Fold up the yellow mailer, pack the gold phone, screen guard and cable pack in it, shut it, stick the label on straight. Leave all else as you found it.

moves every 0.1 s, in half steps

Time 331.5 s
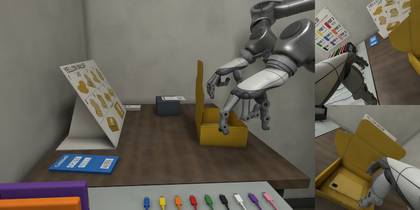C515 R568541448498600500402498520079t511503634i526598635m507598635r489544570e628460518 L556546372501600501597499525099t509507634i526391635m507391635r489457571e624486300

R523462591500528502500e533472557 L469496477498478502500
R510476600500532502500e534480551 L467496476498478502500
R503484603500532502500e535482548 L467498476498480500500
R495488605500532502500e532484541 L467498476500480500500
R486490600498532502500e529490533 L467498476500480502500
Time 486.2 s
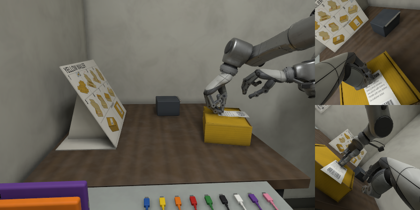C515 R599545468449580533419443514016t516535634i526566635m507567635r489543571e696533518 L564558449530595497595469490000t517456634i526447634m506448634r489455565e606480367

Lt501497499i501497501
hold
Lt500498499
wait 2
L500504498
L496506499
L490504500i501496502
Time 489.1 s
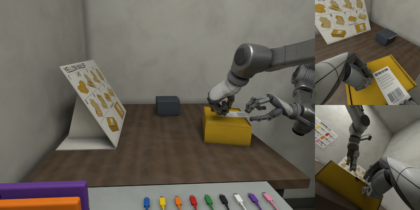C515 R594561446413548511452412506022t515532634i526569635m507570635r489543571e688533513 L564555434539582542592470474000t518456633i526444635m507447635r489455564e617486333

R479500506 L503518493t500499500
R487498505 L502516502
R494498503 L502510502i500502499
L504506499
hold
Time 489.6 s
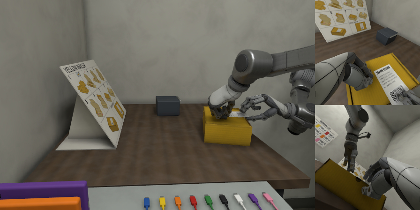C515 R590561447413549511452413506022t515532634i526569635m507570635r489543571e686532513 L564558433539581543592471473000t518456633i526445635m507448634r489455565e618487333

R500498500 Li499501500m500499500
R500498500
Li499502500
Lm500499501
Rt501504500i500497500m500497500
Rt501505500i500495500m500495500 Li499502499
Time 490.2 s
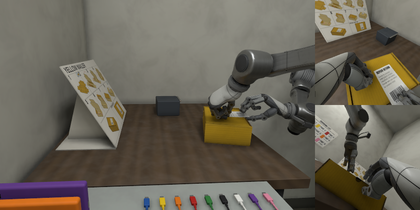C515 R590561447413549511452413506021t516532634i526569635m507569635r489543571e686532513 L564558433539581543592471473000t518456633i526445636m507448634r489455565e618488333

Rt501505500 Li499502499
Rt501504500i500495500m500495500
Rt501504500i500495500m500495500
Ri500495500m500495500
Rt501504500i500495500m500495500 Lt500498500
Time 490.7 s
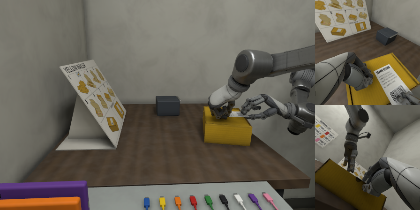C515 R590561447413549511452413506006t517539634i526561636m507561635r489543571e686532513 L564558433539581543592471473000t518456633i526445635m507448634r489455565e618488333

Rt501504500i499494500m500495500
Ri499499500m499500500
Rt501504500
Rt500503499i499495498m499496498
Rt501509497i499490497m500491497r500501498
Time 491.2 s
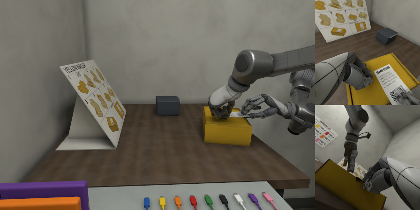C515 R590561447413549511452413506000t517544634i526560636m506560636r489543571e686532513 L564558433539581543592471473000t518456634i526445635m507448634r489455565e618488333

Rt501515494i497486496m499488495r500500497
Rt501517493m499489495r500500497
Rt501518492i497488495r500500497
Rt501518493r500500497
Rt501517493r500500497
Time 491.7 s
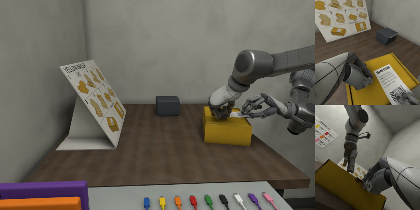C515 R590561447413548511452412506000t517544634i526557636m506558636r489544567e686532513 L564558433539581543592471473000t517456634i526445635m507448634r489455565e618488333

R502500502t501517493r500500497
R502496502t501517493r500501497
R502490500t501517493r500501497
R500486500t500517493r500501497
R500482500t500517493r500501498
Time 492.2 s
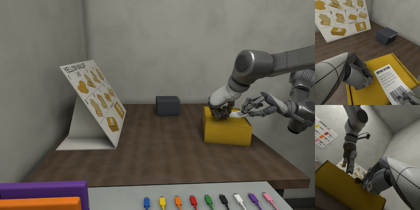C515 R590559447413549511452413506000t517544634i526556636m506556635r489545562e686532513 L564558433539581543592471473000t517456634i526445635m507449633r489455565e618488333

R496476501t500517493i497490496m500492496
R492472501t500518493r500502499
R488470502t500517493
R486468503t500517493
R482470503t500516493
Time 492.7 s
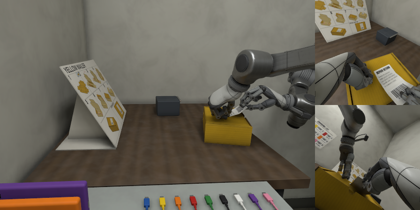C515 R587552447413549511452413506000t518545633i526556636m507556635r489547560e685532515 L564558433539581543592471473000t517456634i526445635m507448634r489455565e618488333

R480474504t500516494
R478476504t499516494
R478476504t499516494
R482476503t499516493
R488482502t499516493
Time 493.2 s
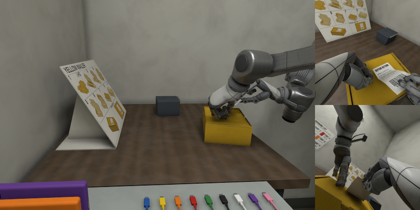C515 R581546448413549511451413506000t518545633i526556635m507556635r489547560e682530516 L564558433539581543592471473000t517456634i526445635m507449633r489455565e618488333

Rt499516493
Rt499516494
Rt499516494
Rt499516494
R498494500t499516494
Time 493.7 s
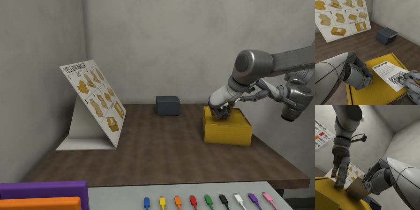C515 R580545448413549511452413506000t518545633i526556635m507556635r489547560e681530516 L564558433539581543592471473000t517456634i526445635m507448634r489455565e618488333

R492484499500502500500t499516494e485496497
R484480499500506500500t499516493 L502498500
R477484498500508500500t499516493 L500486500
R479492498t499516493 L494474501
R487502498500504500500t499516494 L487464506
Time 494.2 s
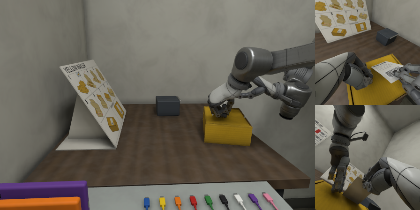C515 R576542448414549514452413508000t518545633i526556635m507556635r489547560e678530513 L564556433539581543592470474000t518456634i526445635m507447635r489455565e617486333

R498512500t498516494 L484464511t500498500
R508520499t498516494 L486472511
R514526499t498516494 L489482508
R518528497t498516494 L496492503
R518528497t498516494
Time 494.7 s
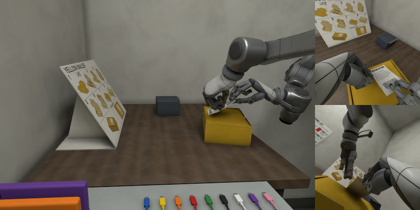C515 R577547448414549515452413508000t518545633i526556635m507556635r489547560e679531511 L560549435539581543592470473000t518456634i526445635m507447635r489455565e615483334

R514530497t498516493
R512526500t498516493
R508520501t498516493 Lt500498499
R506512501t498516494
Rt498516494
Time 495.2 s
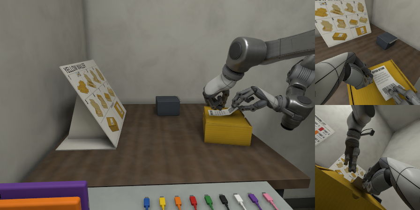C515 R579554447414549515452413508000t518545633i526556635m507556635r489547560e680532509 L560549435539581543592470473000t518455634i526445635m507447635r489455565e615483334

Rt498516494
R502498500t498516494
Rt498516494
Rt498516494
Rt497516493
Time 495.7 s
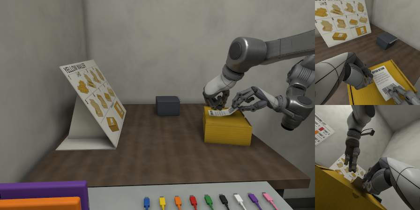C515 R579554447414549515452413508000t518545633i526556635m507556635r489547560e680532509 L560549435539581543592470473000t518455634i526445635m507447635r489455565e615483334

Rt497516493 L502498500
Rt497516493
Rt497516494
Rt497516494 L502498500
Rt497516494
Rt497516494 L501498504
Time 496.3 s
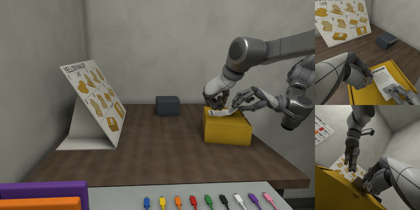C515 R579554447414549515452413508000t518545633i526556635m507556635r489547560e680532509 L559549434539581543592470473000t518455634i526445635m507447635r489455565e615483334

Rt497516493 L500500524t500497500
Rt497516493 L498504545
Rt497516493 L496510564
Rt497516494 L495516570500500500500e484510568
Rt497516494 L499520559
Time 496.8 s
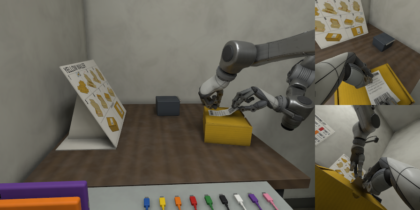C515 R579554447414549515452413508000t518545633i526556635m507556635r489547560e680532509 L558552447540581543591470473000t518455634i526445636m507446635r489455565e611485346

Rt497516494 L501520538
Rt497516494 L501520518
Rt496516494 L503520504
Rt496516493 L504516501
Rt496516493 L504510499
